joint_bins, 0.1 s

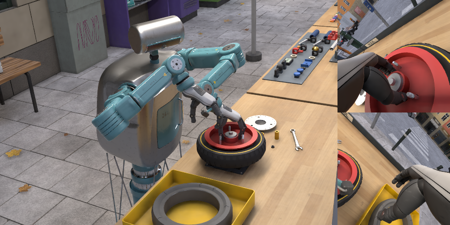R joints 127 65 -76 126 88 -96 60, 448 -263 272, -1 0 -100, 100 0 -1, 75, tips 15 2 124, 21 92 125, 4 92 125. L joints 117 -8 -98 93 76 -104 128, 461 -64 113, -1 1 -100, -86 -51 0, 50, tips 16 -13 125, 22 -78 126, 4 -78 125. Torso joints 222. Base. Camera 1063 -1564 1020, -45 78 -44, 88 47 -8

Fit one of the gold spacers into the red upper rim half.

128 128 128 128 128 128 128 198 128 128 128 128 128 128 128 128 128 126 128 127 128 127 129 129 95 128 128 128 128 128 128 128 128 128 128 128 128 128
